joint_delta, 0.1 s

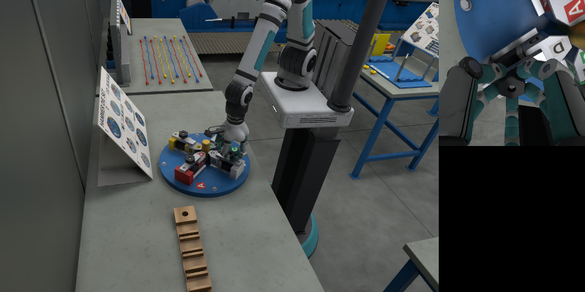R joints -41 18 131 0 30 169, 352 255 106, 0 0 -100, -61 -79 0, 32, tips 0 -24 146, 23 -7 146, 14 19 146, -14 19 146, -23 -7 146. Torso joints 748. Base. Camera 593 1102 835, -18 -76 -62, -98 16 8

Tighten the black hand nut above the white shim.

R500497500500504500487t500499500i499500500m500499500r500499500l500501500 B500500500
